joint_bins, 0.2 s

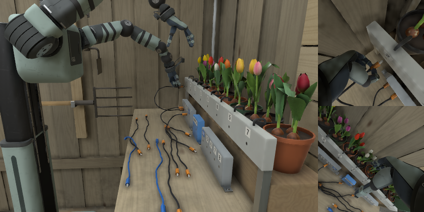R joints 131 -12 73 61 76 -12 -16, 550 81 1209, 0 0 -100, 100 0 0, 81, tips 13 -10 103, 18 89 104, 3 90 105, -11 90 102. L joints 115 41 24 67 34 -19 45, 608 436 956, 37 -51 -78, -6 -85 53, 2, tips 17 -28 90, 15 -47 92, 6 -38 52, -9 -37 47. Torso joints 799. Base. Camera 405 -891 1198, 5 96 -26, 100 -6 -1

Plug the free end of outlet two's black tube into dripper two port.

128 128 128 128 128 128 128 255 128 128 128 128 128 128 128 128 128 128 128 128 123 123 129 118 127 122 128 0 128 128 128 128 128 128 128 128 128 128 128 128 128 128 128 128
